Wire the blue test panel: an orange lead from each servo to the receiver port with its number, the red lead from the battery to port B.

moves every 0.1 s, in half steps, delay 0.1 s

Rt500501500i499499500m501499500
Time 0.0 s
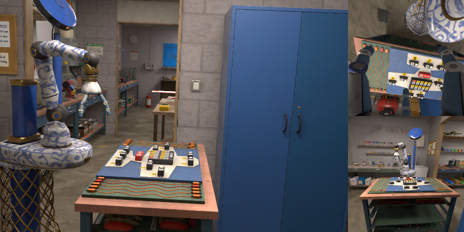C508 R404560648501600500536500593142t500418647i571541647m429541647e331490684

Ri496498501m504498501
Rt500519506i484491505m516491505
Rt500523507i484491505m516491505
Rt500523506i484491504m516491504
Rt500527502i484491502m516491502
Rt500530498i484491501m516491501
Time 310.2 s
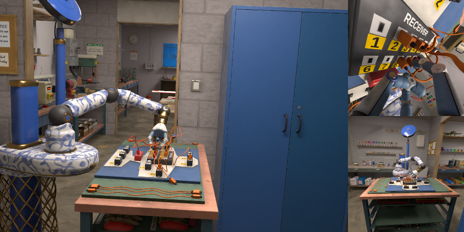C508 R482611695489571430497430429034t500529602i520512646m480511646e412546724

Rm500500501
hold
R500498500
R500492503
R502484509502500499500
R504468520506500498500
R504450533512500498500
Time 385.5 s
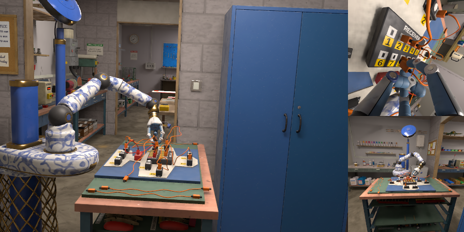C508 R482607704516574435489436424021t500527600i514502647m486501647e400529724

R500510500
hold
hold
hold
R500502500498502501500
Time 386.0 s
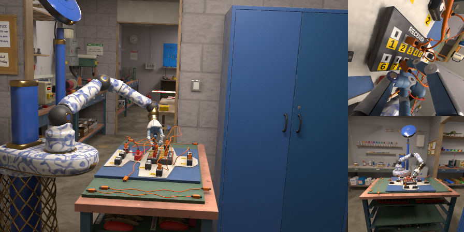C508 R482609704516575436489436424021t500527600i514502647m486501647e400529724

R501506502497504505500
R501508502496504508500
R503506500496504508500
R502506499
R500510500
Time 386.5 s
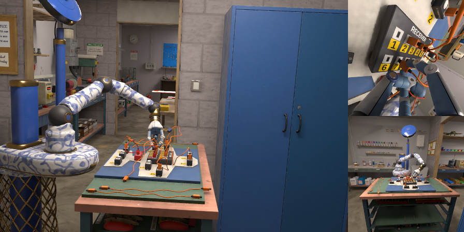C508 R482611704510573433490434426021t500527600i514502647m486501647e404533724

R500512500
R500514500
R500516500
R501520502
R501522502
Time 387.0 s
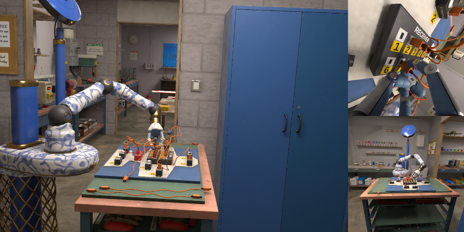C508 R482614704510573433490434426021t500527600i514502647m487503647e405535724

R502522499
R500514497
R500508497
R500502497
R500496497
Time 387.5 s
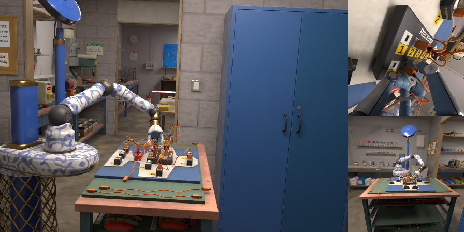C508 R482616705510573433490434426021t500527600i514502647m487504647e405536725

hold
R502498499
hold
hold
Rt500500499i504503500m496503500
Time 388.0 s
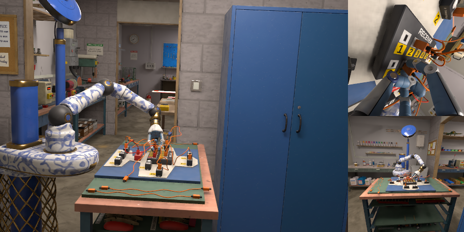C508 R482616705510573433490434426021t500527600i514501647m486503647e405536725

Ri506504499m494504499
Ri506504499m494504499
Rt500500501i507504499m493504499
Rt500501502i505505501m496504501
Rt500501502i501505501m499504500
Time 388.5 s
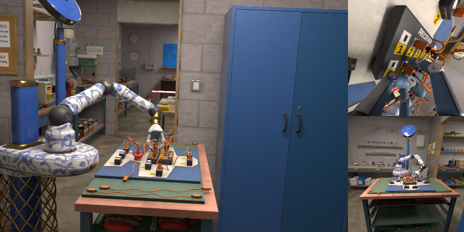C508 R482616705510573433490434426031t500528599i520506645m479507646e405536725

Rt500501502i499504501m502503500
Rt500500502m502502500
Ri499502500
hold
Rm500501500
hold
R500498500
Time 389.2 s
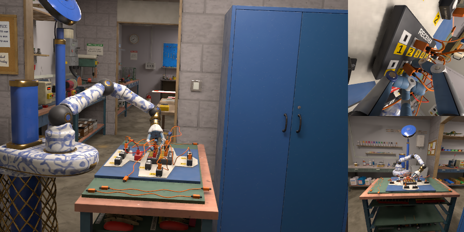C508 R482616705510573433490434426033t500528603i520511647m480511647e405536725

R499488498
R500476497
R498472494
R498476494
R499484496
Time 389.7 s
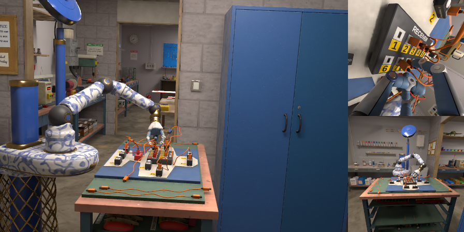C508 R482611704510574433490434426034t500528603i520511647m480511647e404533724

hold
hold
hold
Ri492496500m508495500
Ri486492493m514492493
Ri486492493m514492493
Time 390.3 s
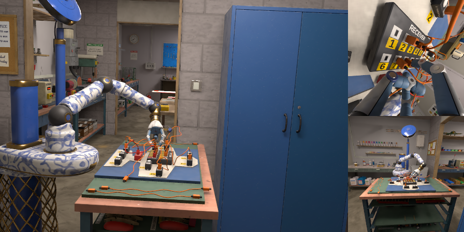C508 R482610704510573433490434426029t500528603i517510647m483510647e404532724

Ri487492492m514492492
Ri487493491m513493491
Ri487494491m513494491
hold
Ri488497493m511497493
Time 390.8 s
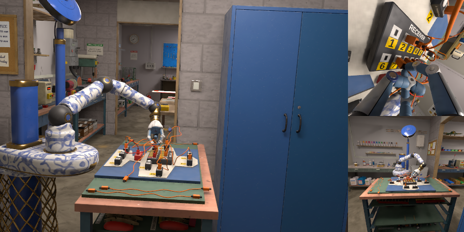C508 R482610703510573433490434426013t500528603i508502640m492502640e404532724

hold
Rt500500497
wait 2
R500504497
R502506496
R502510496
